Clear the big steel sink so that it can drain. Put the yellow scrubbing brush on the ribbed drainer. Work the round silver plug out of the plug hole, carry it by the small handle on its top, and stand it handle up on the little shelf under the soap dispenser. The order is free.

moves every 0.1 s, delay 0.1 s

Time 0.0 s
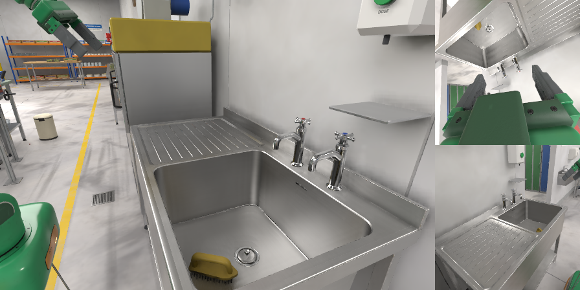C522 R417501426562577515495485599094e366447349

hold
R505508498500500501500
R513521495499501502500
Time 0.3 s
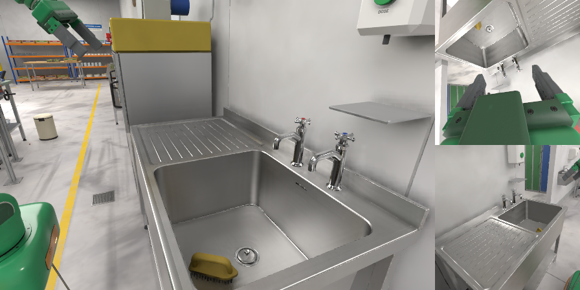C522 R417501426562577515495485599094e366447349

R521531492499502503500
R525537490499502503500
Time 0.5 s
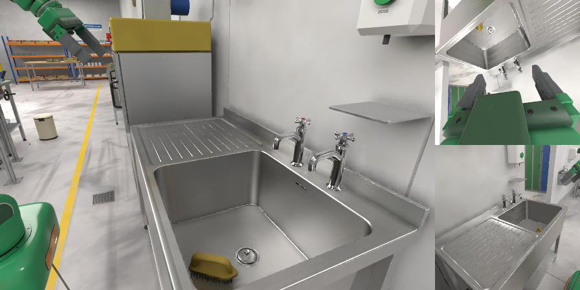C522 R420505425561578514496486599094e368448349

R525540489499502504500
R524539490500502504500
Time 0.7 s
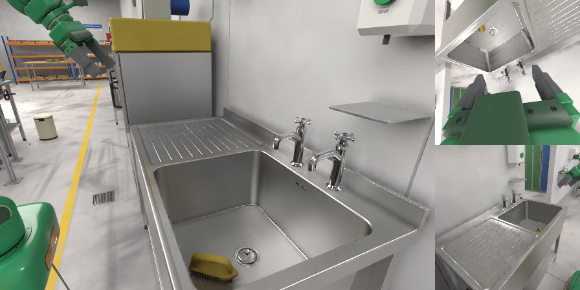C522 R427516422559580512498487599094e372451349

R524537490500502504500e524517498
R524536490499502503500e524517500
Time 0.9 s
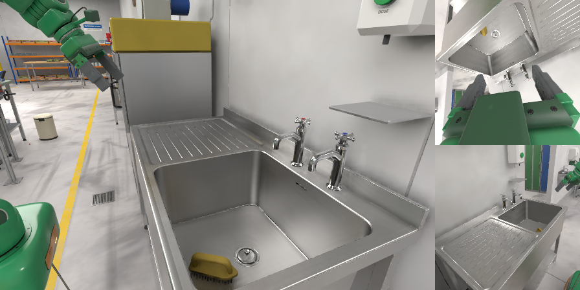C522 R432524420557581511501487599094e376454349

R523535491499502503500
R524535491499502503500
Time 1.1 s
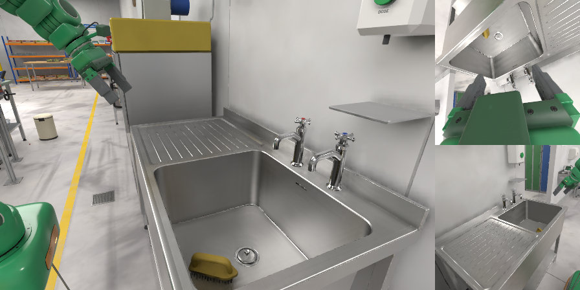C522 R437532418555583509502487599094e381458349

R524536490499502504500
R525539489499502504500
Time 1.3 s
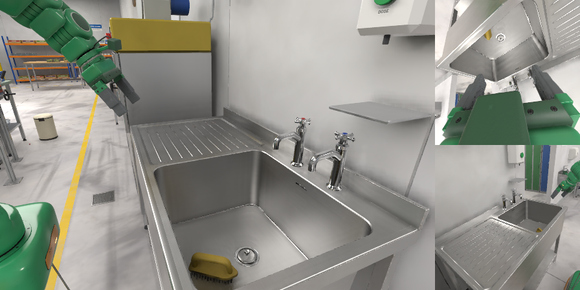C522 R443540416553584508504488599094e384461350

R527542488499502504500
R529543489499502504500
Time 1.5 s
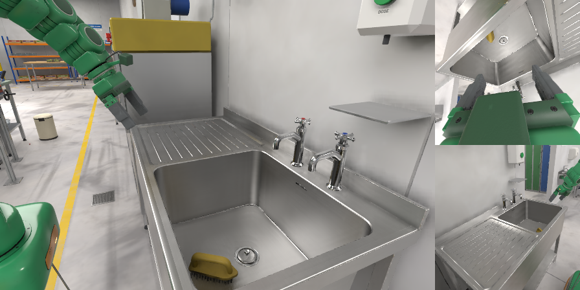C522 R448549414551586506506490599094e388463352

R530543488499503504500
R530544488499503504500e530513516
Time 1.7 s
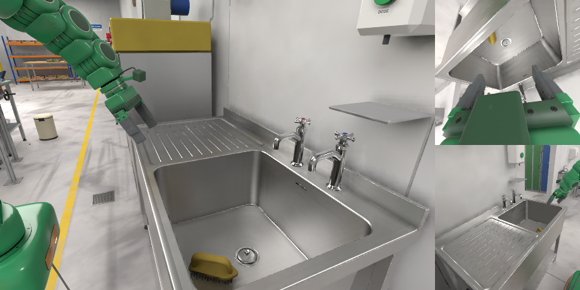C522 R453556412549587505508490599094e393466355

R529544488499503503500e532514517
R529545487498503503500
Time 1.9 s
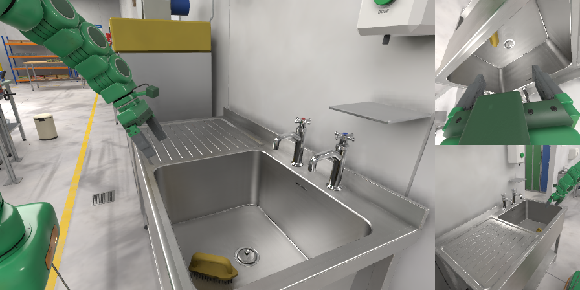C522 R460566410546589503510491599094e400468359

R529544488498502504500
R529544488498502504500
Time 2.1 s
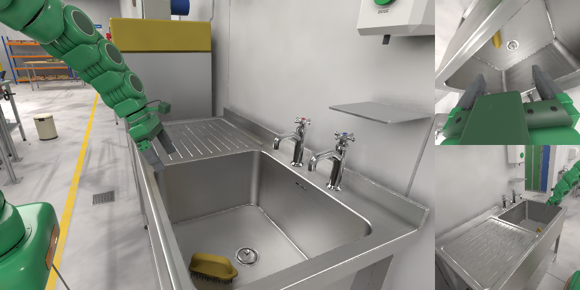C522 R468578406543590500513493599094e407472363

R528545488499503503500
R527545488499503503500
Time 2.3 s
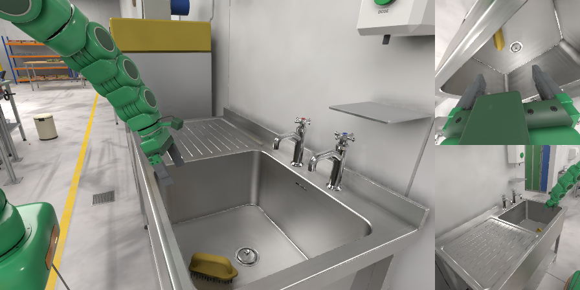C522 R474588404540592498515495599094e416476367

R527546489498503504500
R527547490498503503500
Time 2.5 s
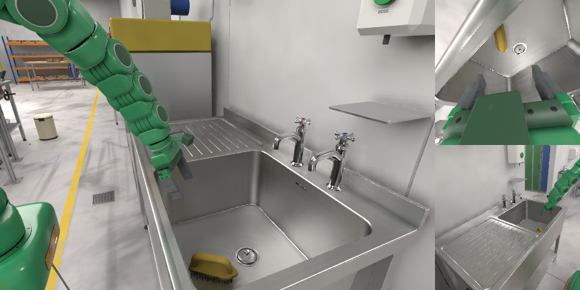C522 R480598401537593497517496598094e424480371

R526547490498503503500e540530521
R524547490498502502500e539532520
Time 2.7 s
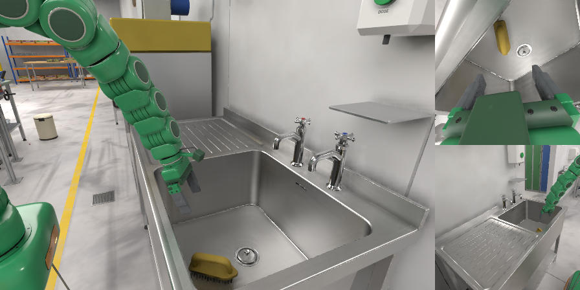C522 R484606399535594495519498598094e434486376

R523548492499501501500e535533527
R521549492e531534533
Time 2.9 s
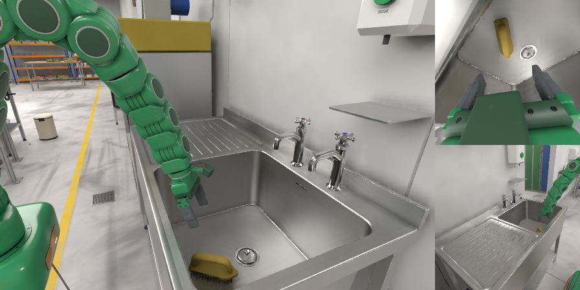C522 R490619397533594493521499598094e443493379

R518550493e530538530
R513547496e527539518
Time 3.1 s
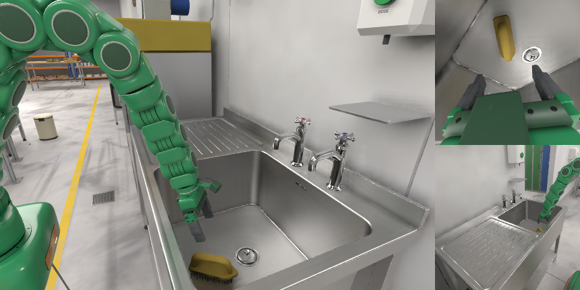C522 R495630395532594493521500598094e450501385

R508543499e525538505
R505535500e521533494
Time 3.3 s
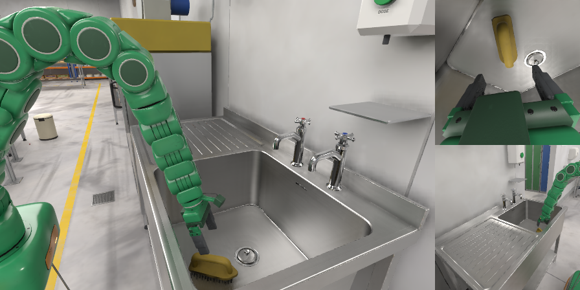C522 R497640394532595493521500598094e456510388

R504526501e516527487
R502518502
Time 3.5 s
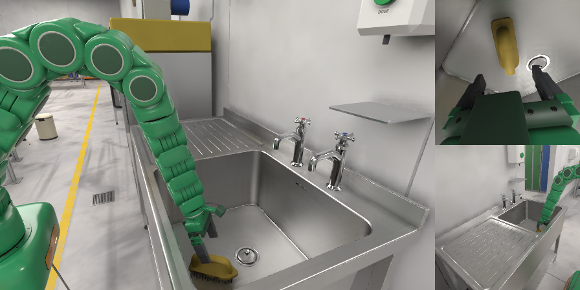C522 R498647394532594493521500598094e461517387

hold
hold
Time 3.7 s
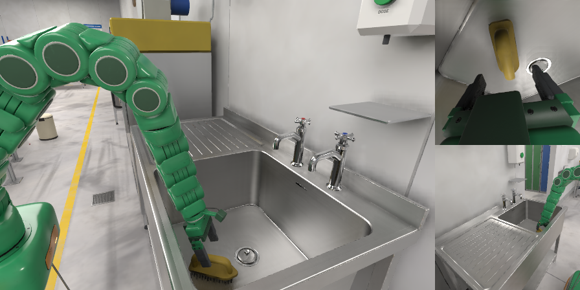C522 R498651394532594493521500598094e463522385

R500499500
R500500500
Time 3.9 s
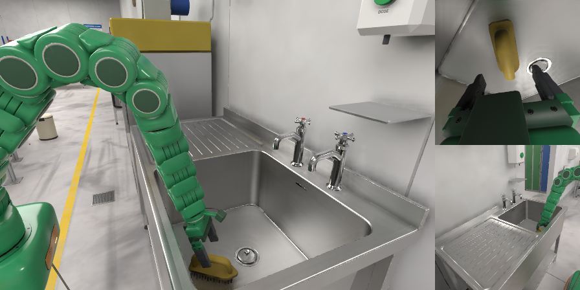C522 R498651394533594493521500598094e463522384

R502503500
R507509499500501500500
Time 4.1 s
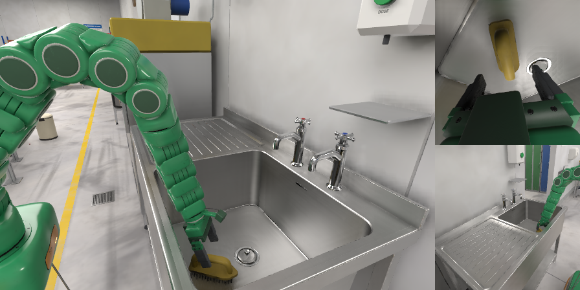C522 R498651394533594493521500598094e463522384

R511515499
R513517499
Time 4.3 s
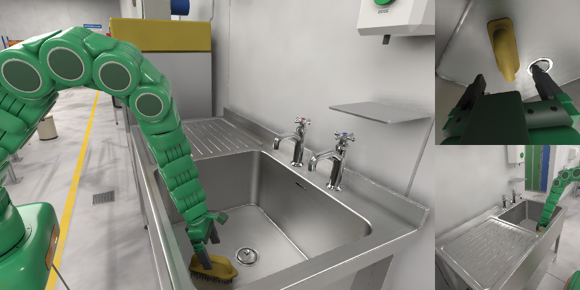C522 R500654394533594493522500598094e465524384

R512517499
R509515499500501500500
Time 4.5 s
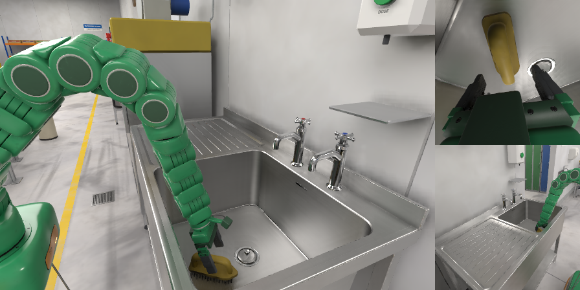C522 R503657394533594493522500598094e467528385

R507510500
hold
